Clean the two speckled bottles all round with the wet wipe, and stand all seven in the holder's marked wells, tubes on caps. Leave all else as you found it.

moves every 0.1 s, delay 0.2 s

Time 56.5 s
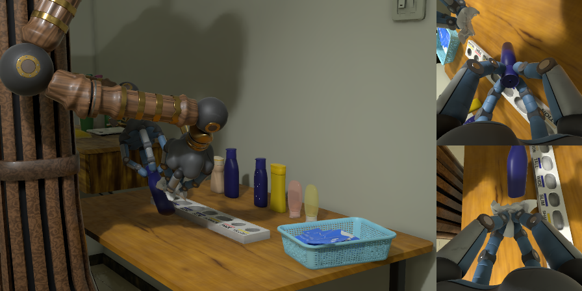C509 R473582649465571562586550491000t500490681i513503682m502510680r488497681e403505572 L453582697531576443406515468025t500523679i522500678m498479677r477502678e332497739

L523488507508471524500
L527488506510471523500
L533489505513472520500
L537491505515474518500
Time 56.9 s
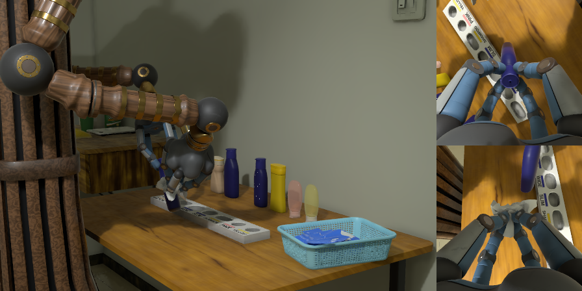C509 R473582649465571562586550491000t500490681i513503682m502510680r488497681e403504572 L461577701520590461427487433025t500523679i522500678m498479677r477502678e344506727

L538494503515478516500
L536496501515483513500
L528500500512488509500
L518503500508492505500
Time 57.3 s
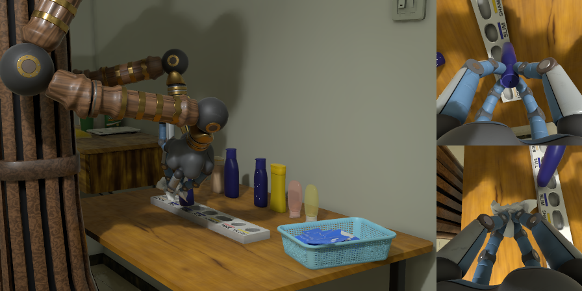C509 R473582649465571562586550491000t500490681i513503682m502510680r488497681e403504572 L476574705504599486463489408025t500523679i522500678m498479677r477502678e370518720

L507503500
hold
L498499500
hold
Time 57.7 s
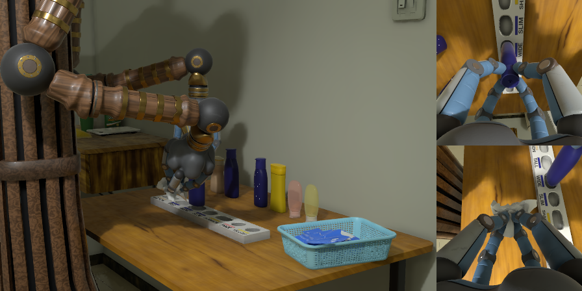C509 R473582649465571562586550491000t500490681i513503682m502510680r488497681e403504572 L484575705496600499477498403025t500523679i522500678m498479677r477502678e385521718

hold
hold
L499500500
L498500500
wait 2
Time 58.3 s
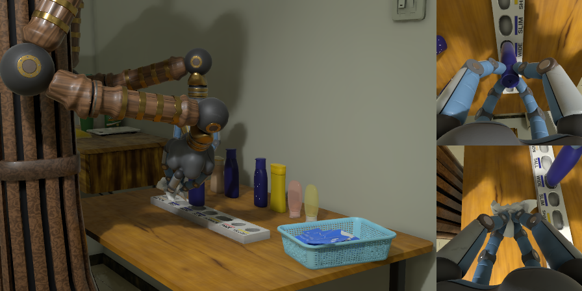C509 R473582649465571562586550491000t500490681i513503682m502510680r488497681e403505572 L484574705496600499476498403025t500523679i522500678m498479677r477502678e385521718

hold
L500501500
L500504500500501500500
L500505501
L499505501
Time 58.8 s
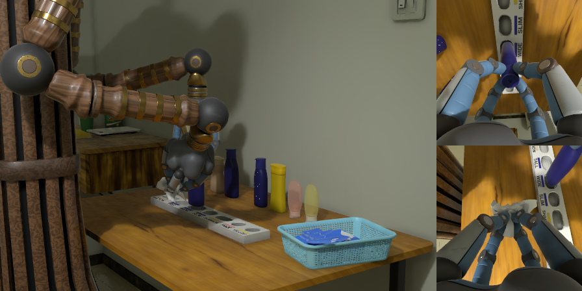C509 R473582649465571562586550491000t500490681i513503682m502510680r488497681e403505572 L484575705496600499476498403025t500523679i522500678m498479677r477502678e385521718

L499505500
L499505500
L499505500
L499505500
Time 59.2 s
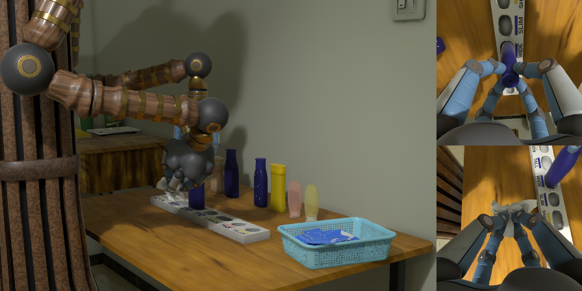C509 R473582649465571562586550491000t500490681i513503682m502510680r488497681e403505572 L484577705496600499475498403025t500523679i522500678m498479677r477502678e384521718

L499505500
L499506500
L499506500
L499504500
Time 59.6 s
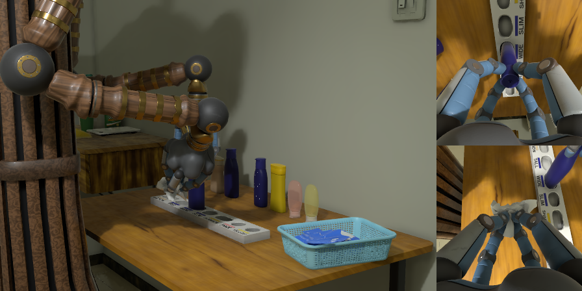C509 R473582649465571562586550491000t500490681i513503682m502510680r488497681e403505572 L484580705496600499475498403025t500523679i522500678m498479677r477502678e384521718

L499499500
hold
hold
hold
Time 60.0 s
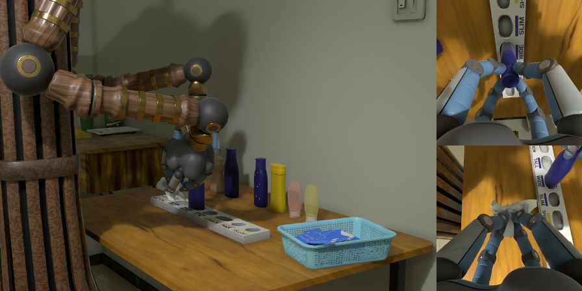C509 R473582649465571562586550491000t500490681i513503682m502510680r488497681e403504572 L484581705496600499475498403025t500523678i522500678m498479677r477502678e384521718

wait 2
Lt500484492i478500488m501522488r523499488
Lt500497498i496500498m500504498r504500498
Lt500501500i501500500m500499500r499500500
Lt500501500i501500500m500499500r499500500
Lt500502499i501500499m500499499r499500499
Lt500502499i502500499m500498499r498500499
Lt500507500i508500500m501492500r492499500
Lt500512500i516500500m502484501r486498500
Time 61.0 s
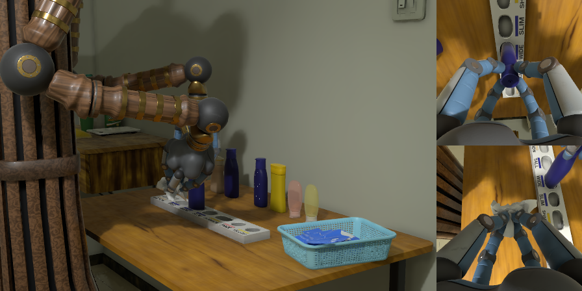C509 R473582649465571562586550491000t500490681i513503682m502510680r488497681e403504572 L484580705496600499475498403030t500526679i524500679m498476678r474502679e384521718

Lt500515500i517500501m502483501r484498500
Lr489499500
hold
hold
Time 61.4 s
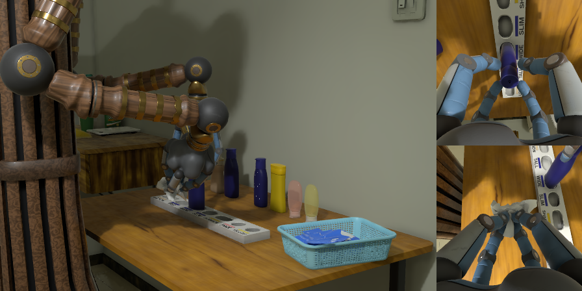C509 R473582649465571562586550491000t500490681i513503682m502510680r488497681e403505572 L484581705496600499475498403054t500537678i537500678m499464678r463501678e384521718

L499496500
L500485501
L507477504
L522474511500499499500
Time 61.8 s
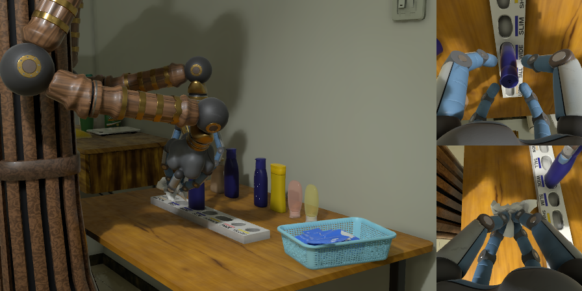C509 R473582649465571562586550491000t500490681i513503682m502510680r488497681e403505572 L484580705496600499475498403066t500543678i543500679m500457678r458500679e384521718

L537479519
L549488524500498500500
L555496527500497499500
L556498528501497498500
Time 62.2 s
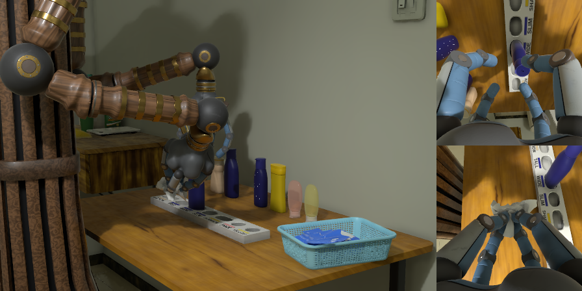C509 R473582649465571562586550491000t500490681i513503682m502510680r488497681e403504572 L493570710498600499476498403066t500543678i543500679m500457678r458500679e394521718

L554499527501498498500
L552500526501498498500
L545502522501498498500
L532507516
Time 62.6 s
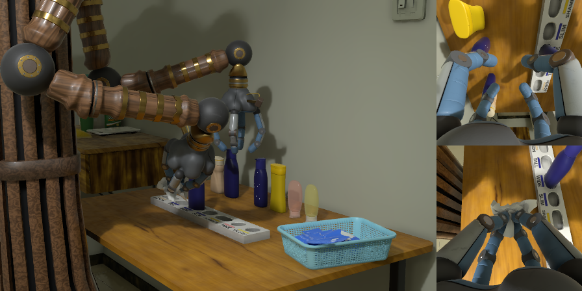C509 R473582649465571562586550491000t500490681i513503682m502510680r488497681e403504572 L518569722498600499480499402066t500543678i543500679m500457678r458500679e418520717

L518509510500499498500
L506506504
hold
hold
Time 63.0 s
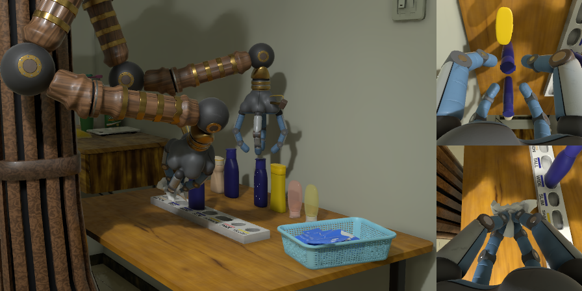C509 R473582649465571562586550491000t500490681i513503682m502510680r488497681e403504572 L534572729499600499482499402066t500543678i543500679m500457678r458500679e432517719

hold
L499503500t500497500i496500500m500503500r504500500
L499508500i495500500m500504500
L499512500t500496500i495500500r504500500
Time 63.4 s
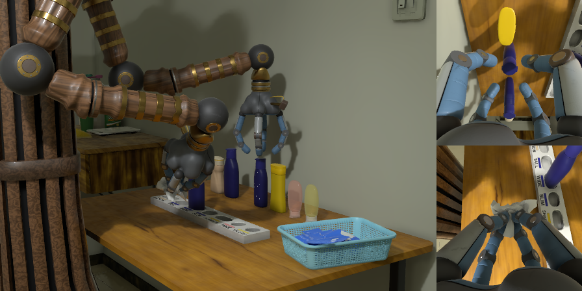C509 R473582649465571562586550491000t500490681i513503682m502510680r488497681e403504572 L534572729500600499482499402066t500543678i543500679m500457678r458500679e431517719

L499514500t500496500i495500500m500504500r504500500
L498515500i495500500m500504500r504500500
L498515501t500496500i495500500m500504500r504500500
L499513501t500496500i495500500m500504500r504500500
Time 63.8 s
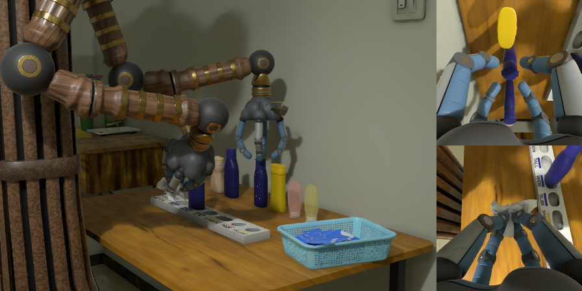C509 R473582649465571562586550491000t500490681i513503682m502510680r488497681e403504572 L534577729500600499482499402058t500539678i538500679m500461678r462500679e431517719

L499509500i495500500m500504500r504500500
Lt500496500i495500500m500504500r504500500
Lt500496501i495500500m500504500r504500500
Li495500500m500504500r505500500
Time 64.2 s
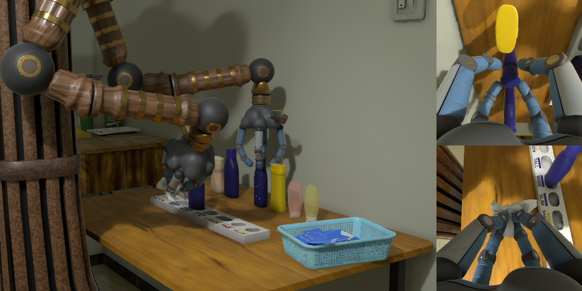C509 R473582649465571562586550491000t500490681i513503682m502510680r488497681e403504572 L534583729500600499482499402049t500534678i532500679m500466679r466500679e431517719

Lt500496500i495500500m500504500r505500500
Lt500495500i495500500m500504500r505500500
Lt500495500i494500500m500504500r505500500
Lt500495500i494500500m500504500r505500500
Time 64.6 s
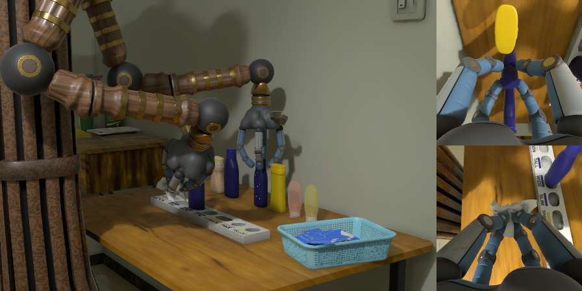C509 R473582649465571562586550491000t500490681i513503682m502510680r488497681e403504572 L534583729500600499482499402040t500530679i527500679m500470679r471500679e430517719

Lt500495500i494500500m500505500r505500500
Lt500495500i499500499m500505500r500499500
L499498500t500500499m500505500r500500499
L498489500t500495497i489500495m500507497r510500496
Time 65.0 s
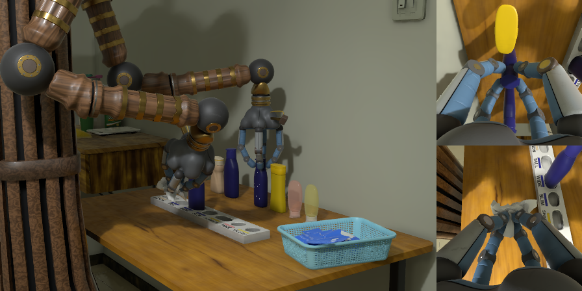C509 R473582649465571562586550491000t500490681i513503682m502510680r488497681e403504572 L534583729500600499482499402030t500524679i523500680m500475679r475500680e430517719

L495479498t500485491i475500487m500520488r525500487
L483475487t500476486i464500477m500532478r536500478
L469476474500499500500t500474484i461500473m501534475r538500474
L461485463501493498500i462500474m501534477
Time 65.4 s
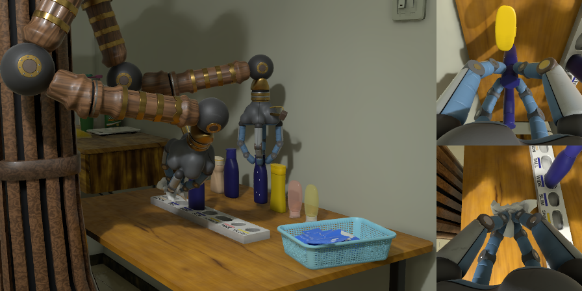C509 R473582649465571562586550491000t500490681i513503682m502510680r488497681e403504572 L533579729500600499482499402026t500523679i521500679m500477679r476500679e430517719

L457495456502485496500m501533477
L458501453502477493500r537500475
L461502453501473491500
L463503453500471489500
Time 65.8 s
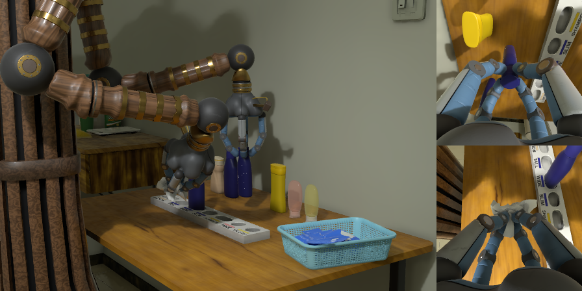C509 R473582649465571562586550492000t500490681i513503682m502510680r488497681e403504572 L518572714504600501494502400024t500522678i520500679m499478678r476500679e413521716

L464503454499471489500
L463503457496470489500
L462503461493470488500
L461504469489470489500e453492508
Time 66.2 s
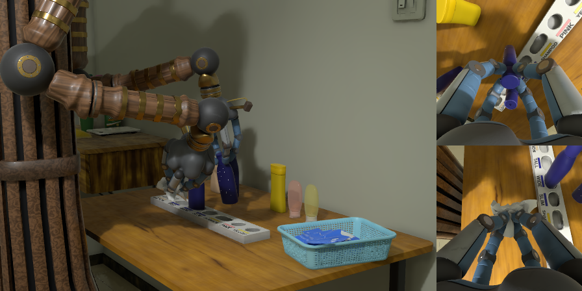C509 R473582649465571562586550491000t500490681i513503682m502510680r488497681e403505572 L502573693518598507537500407024t500522678i520500679m499478678r476500679e391521717

L461506479483469490500e447488508
L465507491480472493500e444484505
L471506502479478496500e447482496
L476506509479481498500e449480484
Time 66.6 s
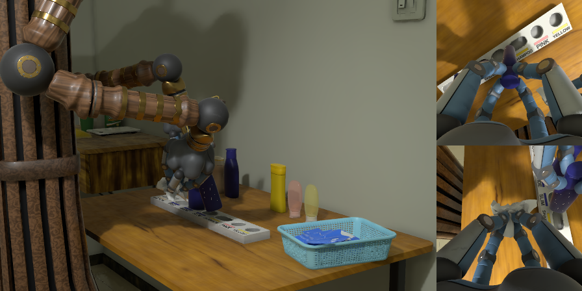C509 R473582649465570562586550492000t500490681i513503682m502510680r488497681e403505572 L486575679531595503573478436024t500522678i520500679m499478678r476500679e369518720

L475507512476481500500e450477477
L472508514472479501500
R499503502 L470508516470478504500i463501474
R497507504501500500500 L469509518470478506500
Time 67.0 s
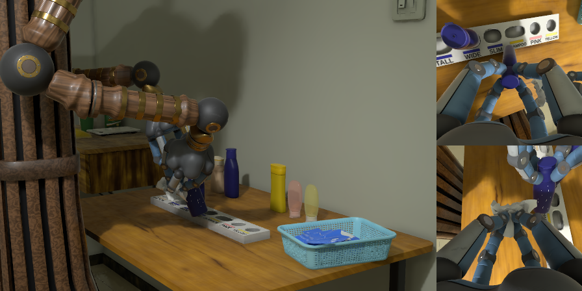C509 R473582649465571562586550491000t500490681i513503682m502510680r488497681e403505572 L474578681536592483588460474024t500522678i520500679m499478678r476500679e347509714

R495513507502500501500 L469510518470479508500e478484494
R493518509502500501500 L470510517469481511500
R492520510502500501500t500519489i474497485 L471511516470483513500
R492521510502500502500t500522487i470497481m498475484r527503483 L473512515471485513500
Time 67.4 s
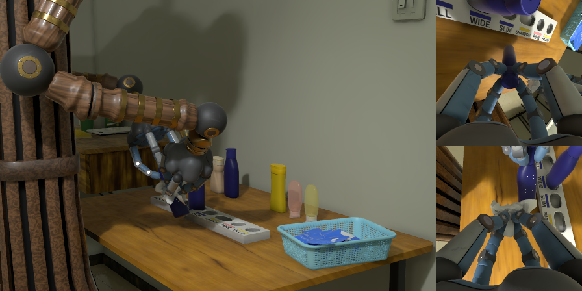C509 R471585650465569563586551492000t500490681i513503682m502510680r488497681e404505573 L460582687539581456592468522024t500522678i520500679m499478678r476500679e333500709

R494518508502500502500t500524485i467497478m498471480r531503479 L480516511478489510500e508505492
R495513506t500527483i463497474m498468477r534503476 L489521506488494506500
R497507504501500500500t500528482i461497473m498466476r536503475 L496516501495498503500
Rt500522487i469497481m498474483r528503482 L499507500
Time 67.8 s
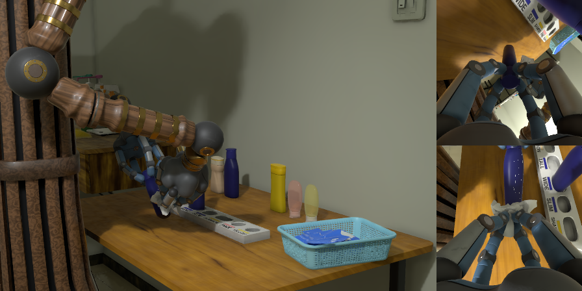C509 R468594655463566565584553494000t500490681i513503682m502510680r488497681e405507575 L449587693539565434586499550024t500522678i520500679m499478678r476500679e333499706

Rt500518489i475497485m498479487r522503486 L500501500
hold
hold
hold
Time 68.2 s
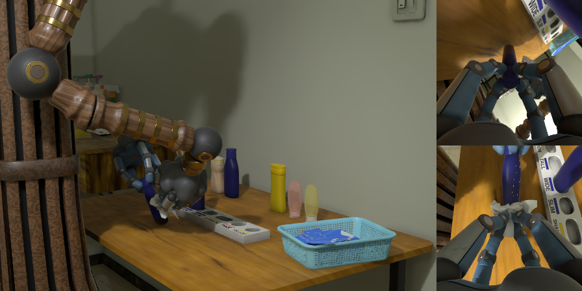C509 R467596656463566566584553495000t500490681i513503682m502510680r488497681e406507576 L448591693539563432585504552024t500522678i520500679m499478678r476500679e335501706

hold
L501500500i463502475
hold
hold
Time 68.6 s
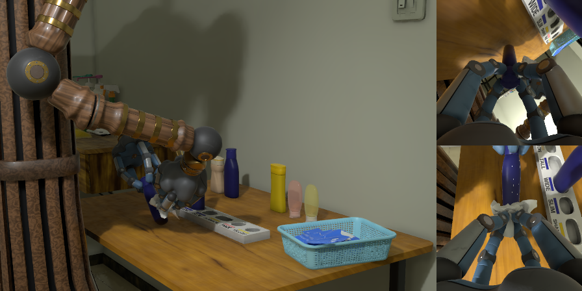C509 R467596656463566566584553495000t500490681i513503682m502510680r488497681e406507576 L448591693538563432585504552024t500522678i520500679m499478678r476500679e335501706

R497506506 L501501499
R493512513499500499500 L502503499499500500500
R491516517498500499500 L502504499
R490518517498500499500t500521488i471497482m498476485r527503484 L501503500
